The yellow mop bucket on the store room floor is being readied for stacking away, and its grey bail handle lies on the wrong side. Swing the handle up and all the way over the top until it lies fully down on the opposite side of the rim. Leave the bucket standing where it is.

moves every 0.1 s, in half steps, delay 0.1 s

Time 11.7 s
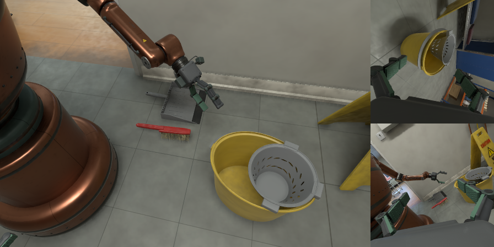C556 R437607257542507590586529458138e328586231 L514667379557560444529421445138e405589456

hold
hold
hold
hold
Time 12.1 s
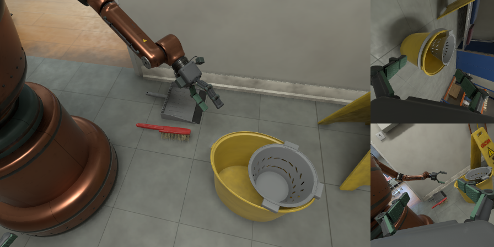C556 R437607257542507590586529458138e328586231 L514667379557560444530421446138e406589456

hold
hold
hold
hold
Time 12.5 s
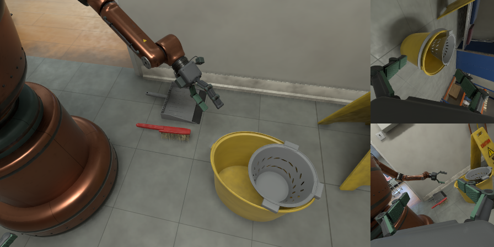C556 R437607257542507590586529458138e328586231 L514667379557560444530421446138e406589456

done
